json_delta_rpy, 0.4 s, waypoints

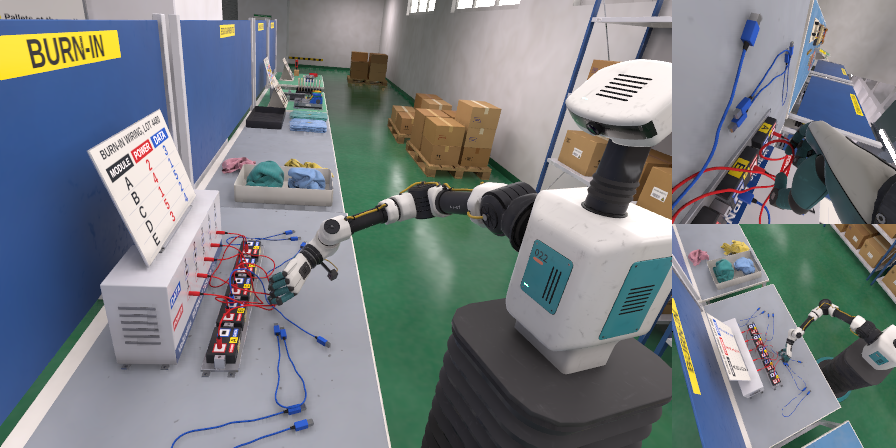R 488 -452 952, 86 -19 -46, 20 98 -2, 16, tips 17 25 106, 17 69 107, 6 43 74, -10 40 66, -22 40 59. Base. Camera 635 440 1619, -31 -84 -44, -95 31 8

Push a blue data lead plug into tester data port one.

{"arm": {"position": {"x": 11.3, "y": 19.4, "z": 8.8}, "rotation": {"roll": 0.1, "pitch": 0.0, "yaw": 0.1}, "thumb": {"thumb_x": 0.3, "thumb_y": -0.7, "thumb_z": 0.0}, "index": {"index_x": -0.1, "index_y": 0.1, "index_z": 0.4}, "middle": {"middle_x": -0.4, "middle_y": 0.4, "middle_z": -0.4}, "ring": {"ring_x": 0.0, "ring_y": -0.1, "ring_z": 0.0}, "little": {"little_x": 0.4, "little_y": 0.2, "little_z": -0.4}}, "base": {"forward": 0.0, "left": 0.2, "turn_left": 0.0}}
